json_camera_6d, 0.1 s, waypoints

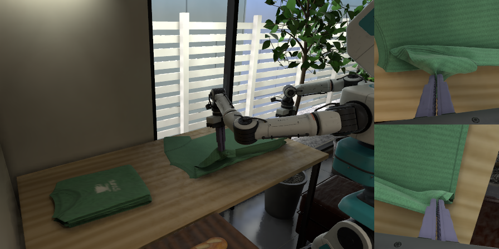R 551 59 1491, -1 93 37, 79 -23 58, 4. L 165 114 1236, 9 96 25, 78 -22 58, 4. Base. Camera 658, 0 -93 -36
{"right": {"position": [0.551, 0.059, 1.491], "rotation": [-0.619, -0.298, 0.726, 0.785, -0.227, 0.576], "gripper": 0.004}, "left": {"position": [0.165, 0.114, 1.236], "rotation": [-0.616, -0.141, 0.775, 0.782, -0.225, 0.581], "gripper": 0.004}, "base": [0.000, 0.000, 0.000]}

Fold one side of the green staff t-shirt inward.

{"right": {"position": [0.547, 0.062, 1.497], "rotation": [-0.618, -0.318, 0.719, 0.786, -0.224, 0.576], "gripper": 0.001}, "left": {"position": [0.156, 0.124, 1.252], "rotation": [-0.614, -0.115, 0.781, 0.782, -0.220, 0.583], "gripper": 0.002}, "base": [0.000, 0.000, 0.000]}
